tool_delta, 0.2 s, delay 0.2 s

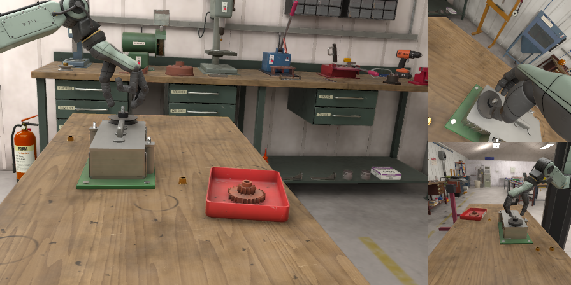R -238 217 1172, 0 100 0, 99 0 14, 42, tips 20 26 149, 31 87 149, 8 87 149, -13 49 80. Base. Camera 364, 1 26 96, 100 -6 0

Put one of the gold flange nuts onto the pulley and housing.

R518477467500500475500t500500500i499501500m500500500r500500499 B500500500
